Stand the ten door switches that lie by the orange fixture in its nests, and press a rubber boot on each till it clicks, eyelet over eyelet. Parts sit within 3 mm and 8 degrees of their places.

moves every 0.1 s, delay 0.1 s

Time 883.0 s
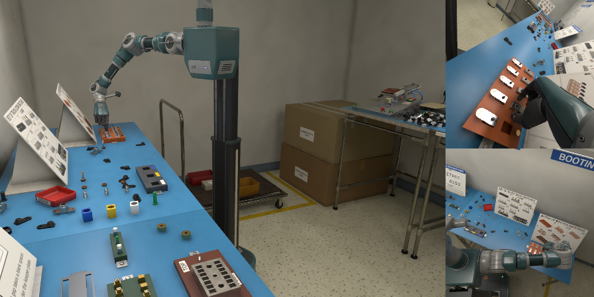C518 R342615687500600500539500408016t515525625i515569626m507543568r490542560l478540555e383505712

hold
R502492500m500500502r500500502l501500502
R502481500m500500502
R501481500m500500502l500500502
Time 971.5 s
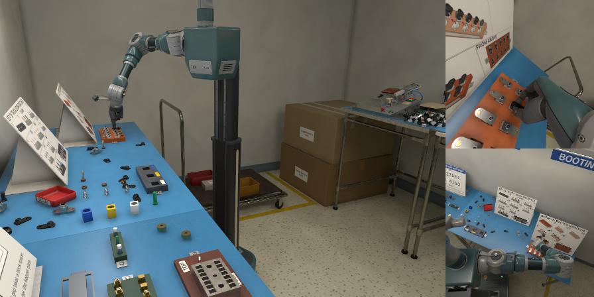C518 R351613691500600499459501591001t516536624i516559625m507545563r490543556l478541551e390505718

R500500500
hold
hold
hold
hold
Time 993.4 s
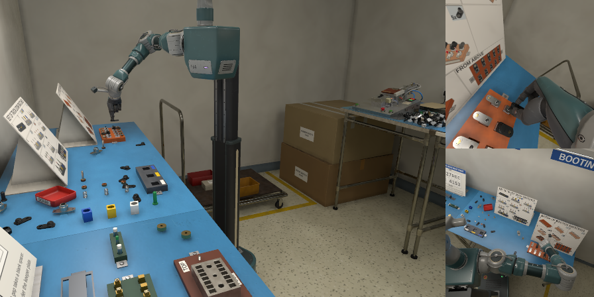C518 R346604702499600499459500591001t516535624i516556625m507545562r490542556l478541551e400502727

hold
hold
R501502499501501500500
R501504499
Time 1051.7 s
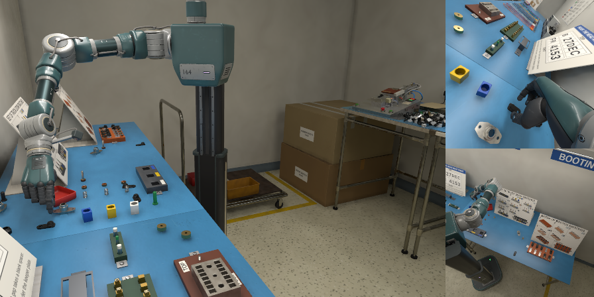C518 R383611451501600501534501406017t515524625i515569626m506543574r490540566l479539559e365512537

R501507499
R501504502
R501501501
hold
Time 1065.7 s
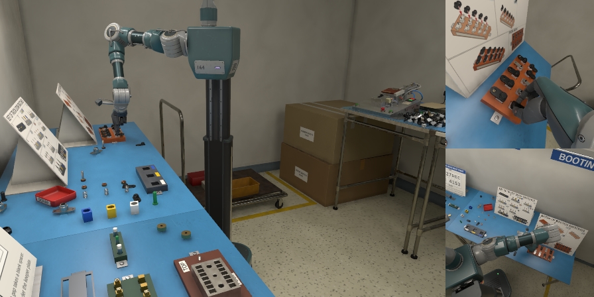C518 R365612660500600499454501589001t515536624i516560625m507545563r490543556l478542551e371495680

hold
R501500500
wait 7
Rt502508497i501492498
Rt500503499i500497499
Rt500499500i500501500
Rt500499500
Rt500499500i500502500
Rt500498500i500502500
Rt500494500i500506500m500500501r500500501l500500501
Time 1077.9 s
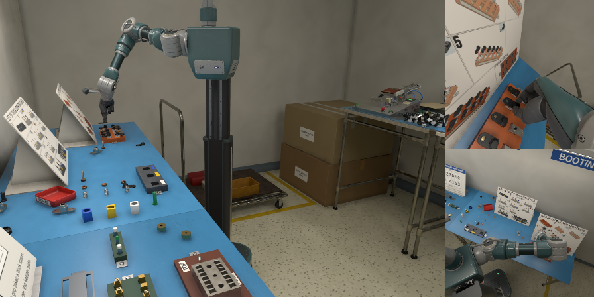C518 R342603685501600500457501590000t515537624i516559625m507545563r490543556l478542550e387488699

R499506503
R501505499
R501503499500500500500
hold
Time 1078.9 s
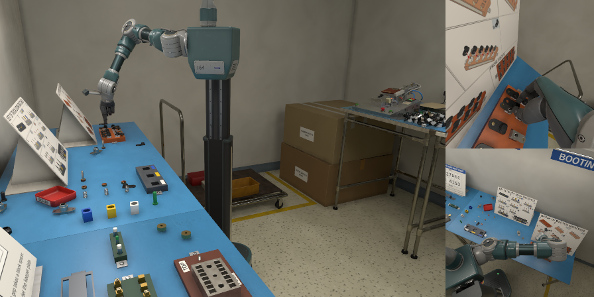C518 R341605688500600499459501591000t515537624i516559625m507545563r490543556l478542550e387490699

hold
R501500498
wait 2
R502501499501500501500
R503503499502501501500
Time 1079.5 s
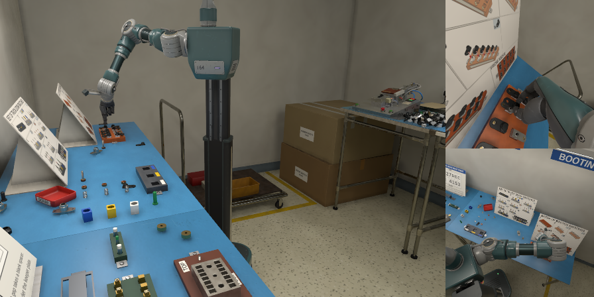C518 R341605687500600499459501591000t515537624i516559625m507545563r490543556l478542550e387490699

R503505499503501501500
R503505498503501501500
R502505498
R502505499501500501500
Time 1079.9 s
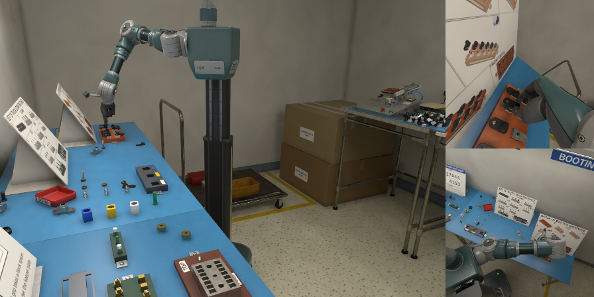C518 R342607687499600503460497592000t515537624i516559625m507545563r490543556l478542550e385491697

R501505500
R501505500
R501505499
R501506498
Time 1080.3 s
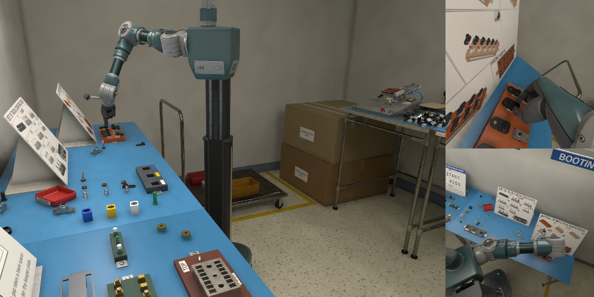C518 R342609687498600504460496592001t515537624i516560625m507545563r490543556l478542550e383493696

R501506499
R501505499
R501504499
R501504499
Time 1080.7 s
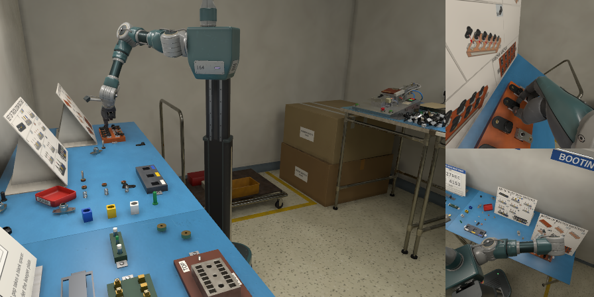C518 R342612687498600504460496592001t515537624i516560625m507545563r490543556l478542550e382494694

R501504499
R501504499
R501504499
hold
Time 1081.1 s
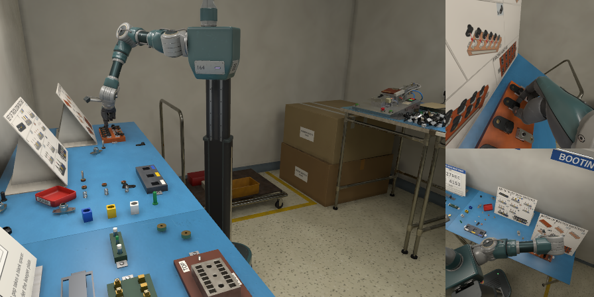C518 R342612687498600504460496592001t515537624i516560625m507545563r490543556l478542550e381494694

hold
R500500499500500500500
hold
hold
hold
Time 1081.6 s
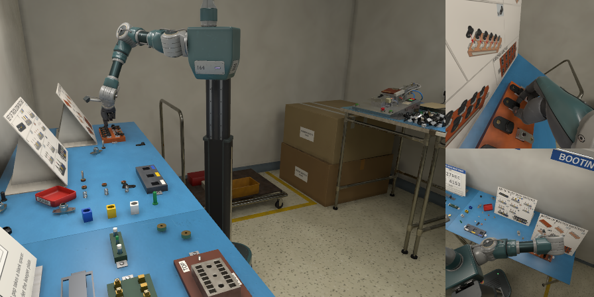C518 R342612687498600504460496592001t515537624i516560625m507545563r490543556l478542550e381494694

hold
R501499499
hold
hold
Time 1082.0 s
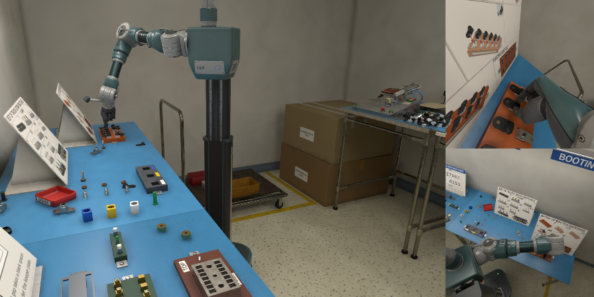C518 R342612687498600504460496592001t515537624i516560625m507545563r490543556l478542550e381494694

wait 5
Rt501507498i501492498
Rt500502499i500498499
Rt500499500i500501500
Rt500499500i500501500
Rt500498500i500502500
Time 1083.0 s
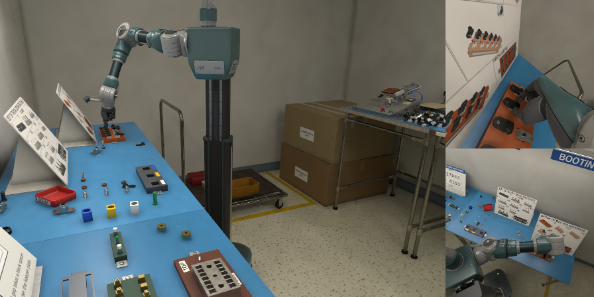C518 R342612687498600504460496592004t515535624i515562625m507545563r490543556l478542550e381494694

Rt500498500i500502500
Rt500492500i500506500m500500502r500499502l500499501
Rt500491500i499506500m500499505r500498504l500499503
Rm500497506r500497505l501498506
Rm500499508r500499506l500499504
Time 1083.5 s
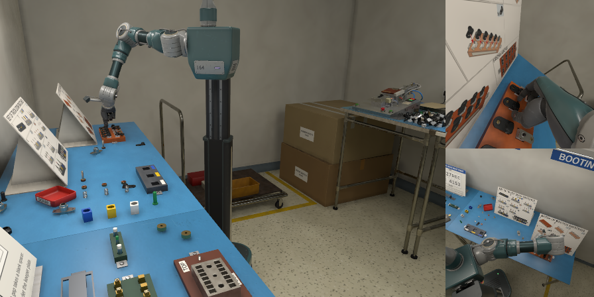C518 R342612687498600504460496592014t515527624i515568625m507544566r490542558l478541553e381494694

R501497499l500500502
R501488499498500499500r500501503l500500502
R503480496496499498500m499500502r500500502
R510481482497494498500r500500502
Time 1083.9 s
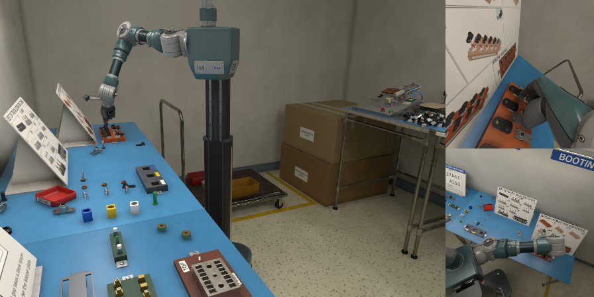C518 R342609687499600502460498592016t515525624i515569625m507543573r490541564l478540557e382493695

R516487465499489499500l501500502e500497499
R521492449501485499500r500499501e493503494
R523493441501483498500m500501501e487507487
R525494438501481498500l500499501e482509481
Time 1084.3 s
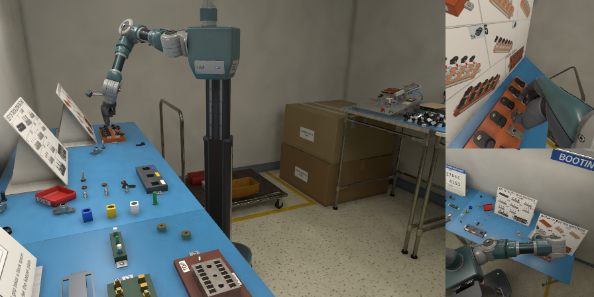C518 R349604671501600501445500584016t515525624i515569625m506543574r490540566l479540559e384490696

R526495439502481499500e478511476
R526497439502481499500e476515473
R526498439501481498500e476517468
R526498440501481498500e477520464
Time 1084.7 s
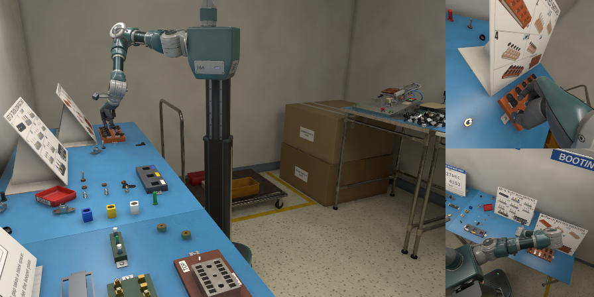C518 R359602646502600504424499566017t515525624i515569625m506544574r490540566l478539560e375495687

R526498440501482499500
R526498440501482499500
R526499440502481499500
R526501440502481499500
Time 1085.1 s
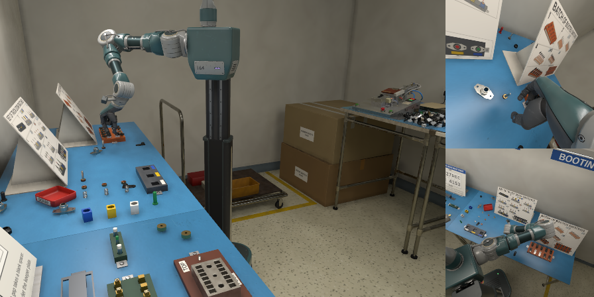C518 R370602621503600506410500543017t515525624i515569625m506544574r490540566l478539560e366503669

R526501440502481499500
R526501440502481500500e492517442
R526502441501481500500
R527503441501482500500
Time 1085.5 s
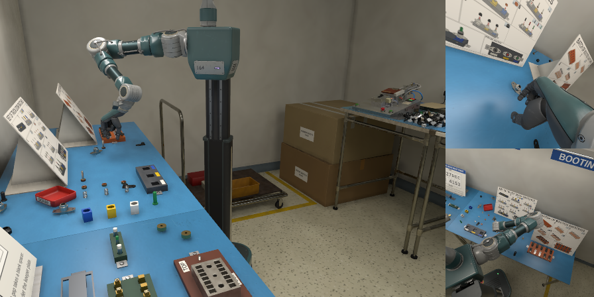C518 R381602595501599510401500516017t515525624i515569625m506544574r490540566l478539560e360513645

R527503442502482500500
R527503441502481500500
R526504441501481500500
R526505442501481500500
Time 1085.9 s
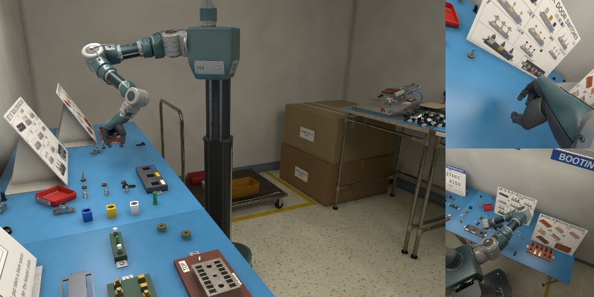C518 R392604570499599514401500489017t515525624i515569625m506544574r490540566l478539560e363519620

R526505442501481500500
R527505441501481501500e522503453
R527506441501482501500
R527507442501482501500
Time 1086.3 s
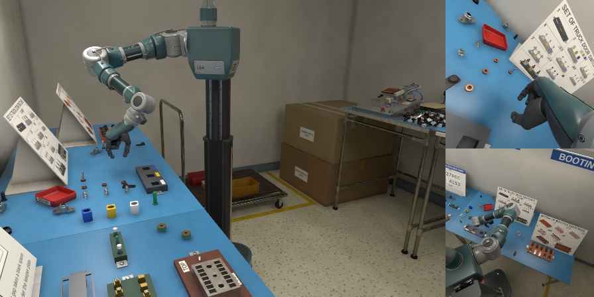C518 R402606545494599515407500463017t515525624i515569625m506544574r490540566l478539560e371522600

R526508444501482501500
R523508449501483501500
R520508457501486501500
R515507468500490500500
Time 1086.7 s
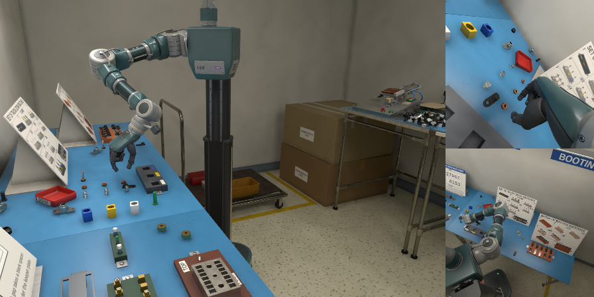C518 R412610522489598516419500441017t515525624i515569625m506544574r490540566l478539560e383524583

R510507480500493500500
R505508491499496500500
R502508498
R501505501
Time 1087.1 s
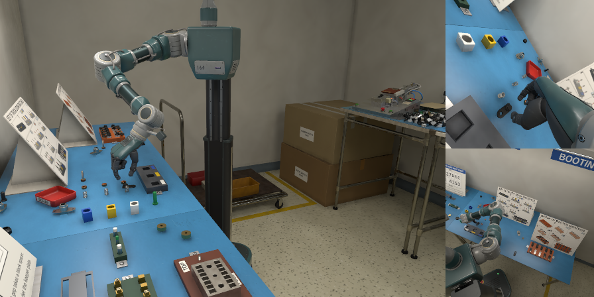C518 R416613514488598515425501434017t515525624i515569625m506544574r490540566l478539560e389525578

R501502501
hold
hold
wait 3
R501499503
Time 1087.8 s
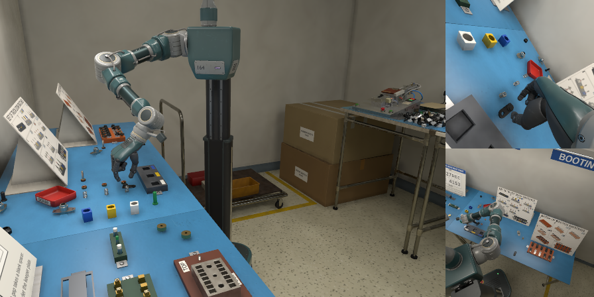C518 R416614514488598514425500434017t515525624i515569625m506544574r490540566l478539560e390526578

hold
hold
hold
R501508502t500501500i500498500
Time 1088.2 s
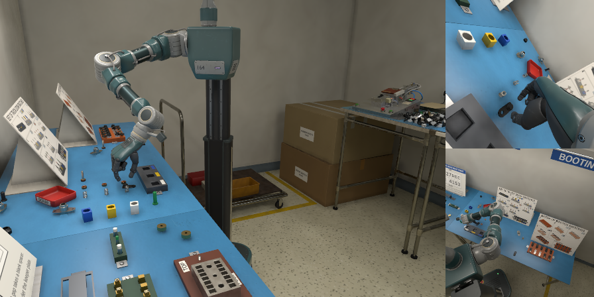C518 R416614515488598514425500434017t515525624i515569625m506544574r490540566l478539560e389526578

R501515502t501505499i501494499m500500499r500500499l501500499
R501515502t500502500i500498500m501500500r500500501l501500500
R501509501500499500500t500502500i500497500m501500500r500501500
R501504501t501505499i501494499m500500498r500501498l500501499
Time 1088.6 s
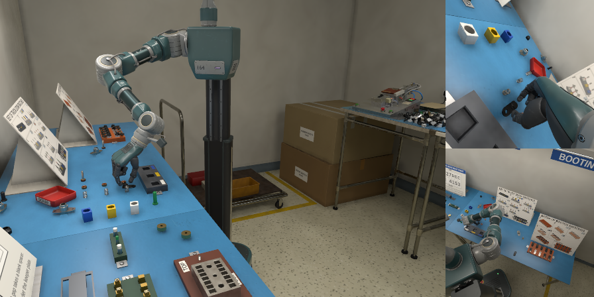C518 R416619515488598514425500434012t515528624i515566625m507544574r490540566l479539559e391529578

Rt500501500i500498500m499500500r500501500l499500500
R501500501t500498500i500502500m499500501r500500501l500500501
Rt499497501l500500501
hold
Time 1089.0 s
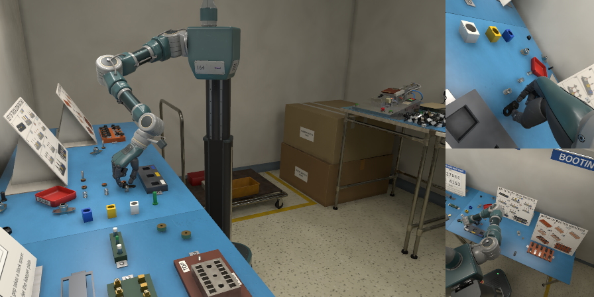C518 R416620515488598514425500433011t515528624i516565625m506543574r490541566l479539560e391529578

hold
Rt500505500i500497500
Rt500506500
Ri500497500
Rt500504500i500497500
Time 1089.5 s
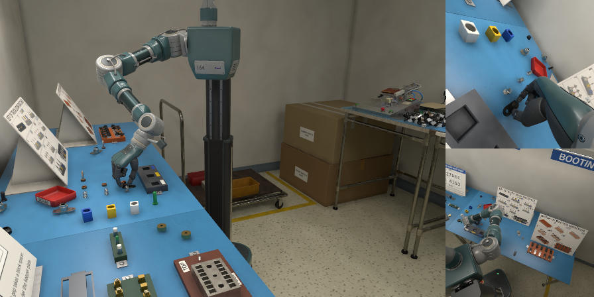C518 R416620516488598514425500433007t515532624i516563625m506544574r490541566l478539560e391529578

Rt500504500i500497500
Rt500504500i500496500
Ri500496500
Rt500503499i500498499
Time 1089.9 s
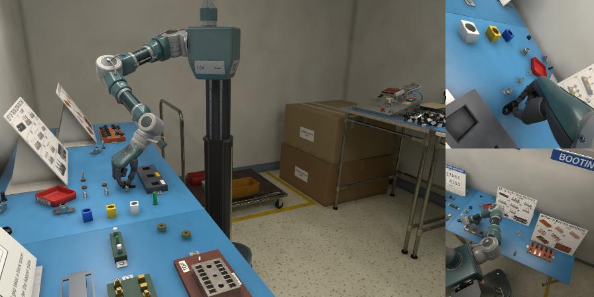C518 R416620516488598514425500433002t515535625i516561626m506544574r490541566l478539560e391529578

Rt501507497i501494497m500500498r500500498l500500498
Rt502511496i502490496m500500497r500500497l501500497
R502493501t501511496m500500497
R502481501500501501500t501510497m500500497r500500497l501501497
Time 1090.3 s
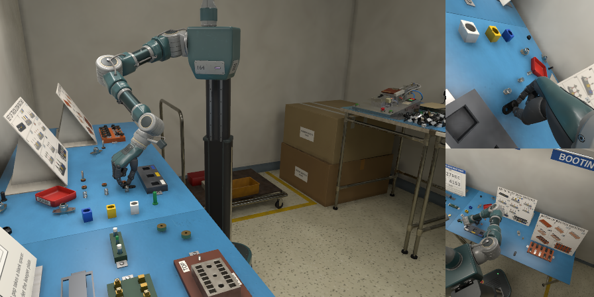C518 R416620516488598515425500433000t515536624i516559625m506544572r490541564l479539558e391529578

R504469505m500500497r500500497
R510462512500502500500m500500497r500500497l500500498
R518458523500503500500m500500497r500500497l500500498
R525456535500505500500
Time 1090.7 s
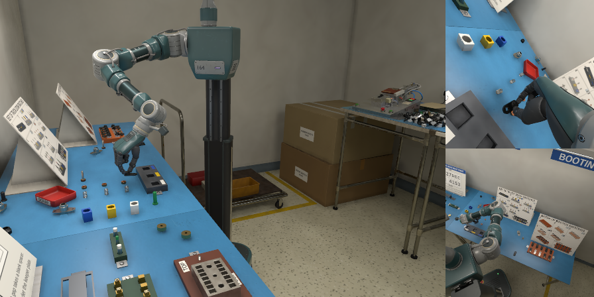C518 R418607519487598514424500435000t515537624i516559624m506544569r490540560l479540555e388524579

R528458545500507500500m500500497r500501497l500501498
R525463553501508500500
R508479554501510500500m500500497l500501498e490486508
R481500548501511500500m500500497r499501498e480490521
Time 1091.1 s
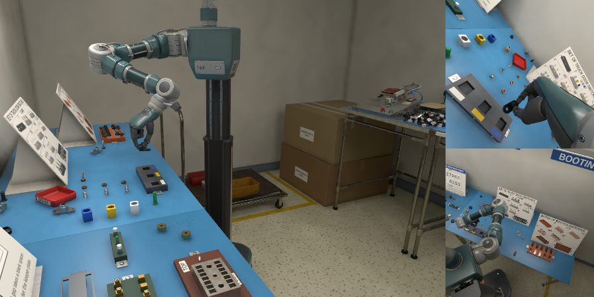C518 R428591538489598515418500443000t515537624i516559624m506544565r490541557l479541552e384518581

R460521537501511500500e474499532
R450535525501510500500
R452540513500507500500
R461540507500505501500
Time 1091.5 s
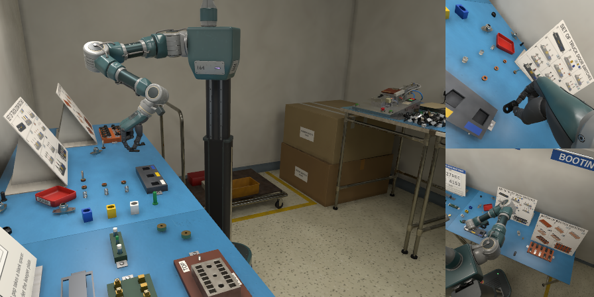C518 R411600551492598517410500456000t515537624i516559624m506544563r490542556l478541551e375517592

R472534504500503501500
R483528503500502500500
R492522502500501500500
R498518501
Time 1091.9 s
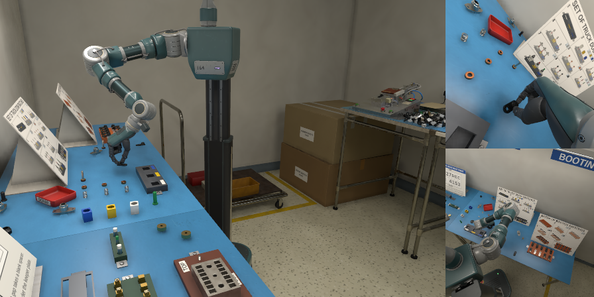C518 R400614553492598518409500459000t515537624i516559624m506544563r490542556l478541551e372521598

R501512500
hold
hold
hold
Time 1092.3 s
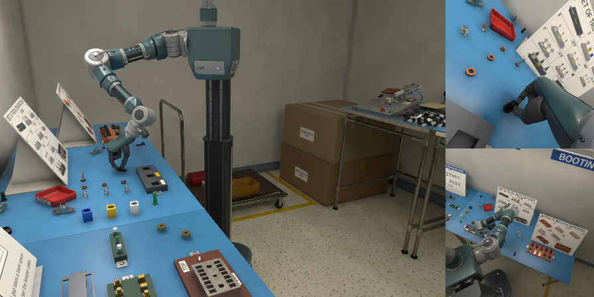C518 R399619553492598518409500460000t515537624i516559624m506544563r490542556l478541551e373524598

R501500501500500499500
R501503501500500498500
R500505500500500497500
R500504500
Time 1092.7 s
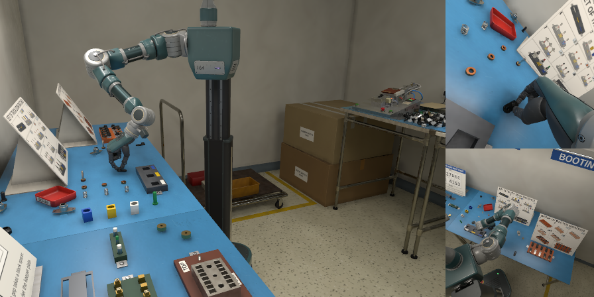C518 R399620553494598518409502460000t515537624i516559624m506544563r490542556l478541551e373524598

R501503500
R502502501
R501499501
hold
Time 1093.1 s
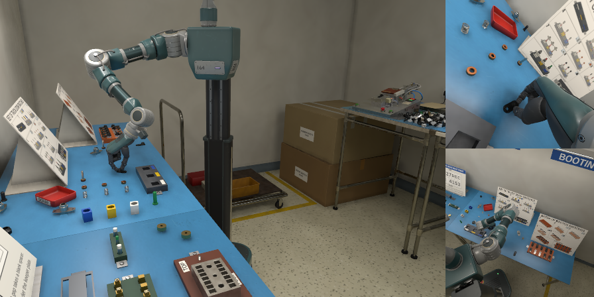C518 R399621553495598518409503460000t515538624i516559624m506544563r490542556l478541551e373525598

hold
hold
hold
hold
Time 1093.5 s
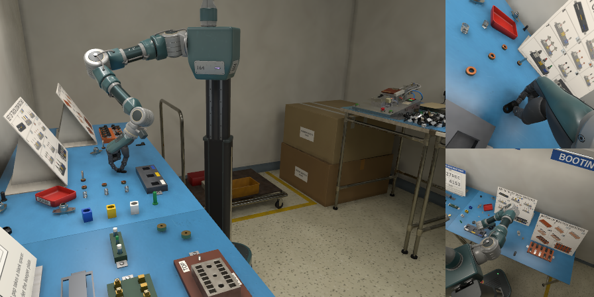C518 R399620553495598518409503460000t515537624i516559624m506544563r490542556l478541551e373524599

Rt501504499i501496499
Rt500499500i500499500
Ri500501500
Rt500499500i500502500
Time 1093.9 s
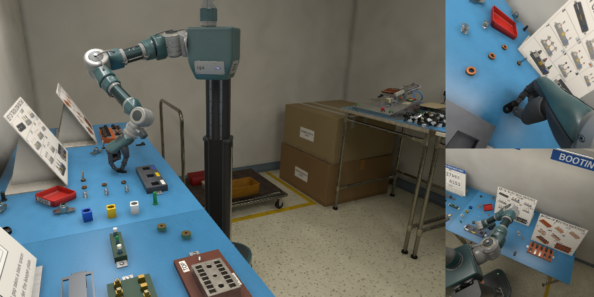C518 R399620553495598518409503460001t515536624i517560625m506544563r490542556l478541551e373524599

Rt500498500i500502500
Rt500497500i500503500
Rt500488500i499509500m500501503r500500503l500499502
Ri499509500m500499507r500499503l500498505
Rm500498508r500498507l500499504
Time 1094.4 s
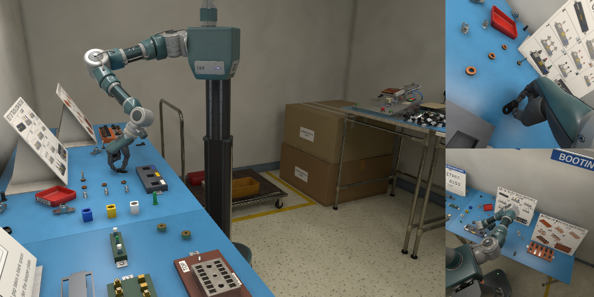C518 R399621553495598518409503460008t515531624i516564625m506544563r490542557l478541552e373525599

Rm500499507r500499505
R502493501500500501500m500501505r500500504l501500502
R502482501500500502500i499500501m500500502r500500502
R502479501499506502500m500501501r500500502l500500502
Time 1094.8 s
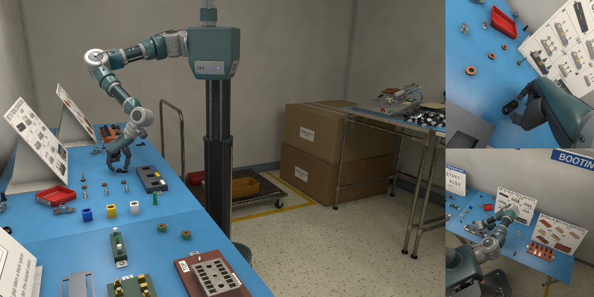C518 R399620553495598518409503459019t515523624i516571625m506543573r490540563l478540556e372524599

R501487501498516501500m500500501r500500502l500500502
R501495500498526500500
R500498500498532500500
R501499500497536500500
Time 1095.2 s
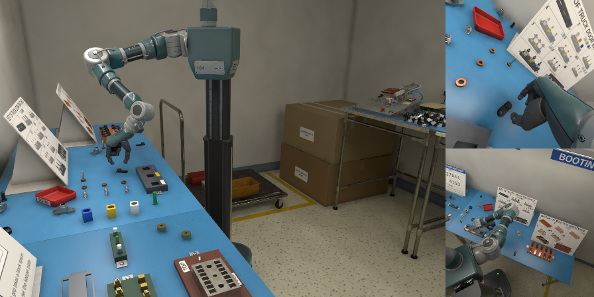C518 R399614553497599516402500479019t515523624i515571626m506543574r490540566l478540559e373524598

R501498501497537501500l501499501
R501498501497537501500
R500498501497537501500
R501498501497537501500
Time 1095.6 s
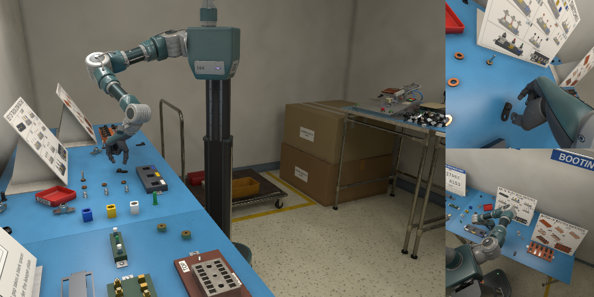C518 R399613552504599512405500532019t515523624i515571626m506543574r490540566l479539560e376528595

R501498501498537502500
R501498501498537503500
R501498500498537503500
R502498500498537503500
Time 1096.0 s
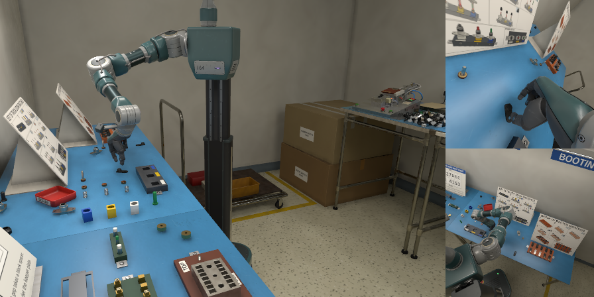C518 R399613552506600505435500576019t515523624i515571626m506543574r490540566l479539560e377531595

R502498501499537503500
R502498501499534503500
R501498501499531503500
R501498500500525502500
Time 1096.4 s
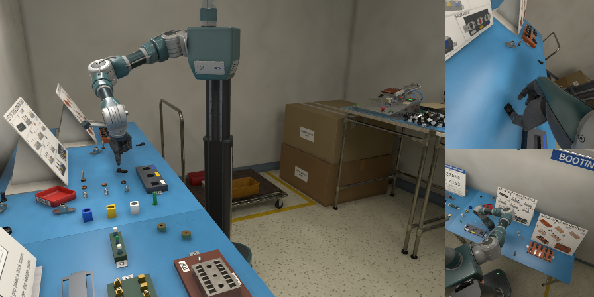C518 R400612552503600501482499598019t515523624i515571626m506543574r490540566l479539560e378534596

R501499501500519501500
R501501500500512501500
R501504501
R502505501
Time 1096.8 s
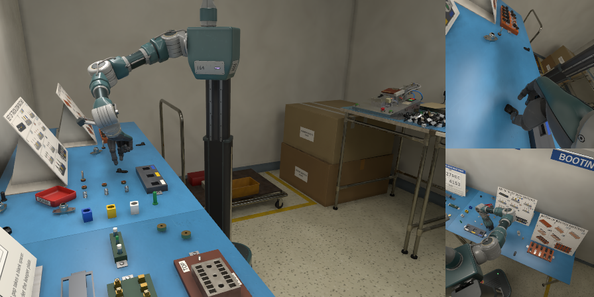C518 R399612552500600501512499599019t515523624i515571626m506543574r490540566l479539560e377535597

R502504501
hold
hold
hold
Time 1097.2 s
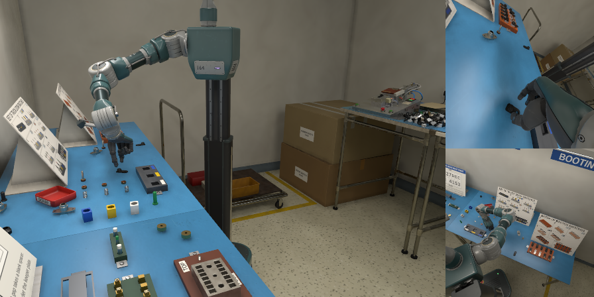C518 R400614552500600501512499599019t515523624i515571626m506543574r490540566l479539560e378536597

R500509501499500500500t500504501i500495500
R499517500
R499517501499500501500t500502500i500495499
R501510500t500501500i500499500
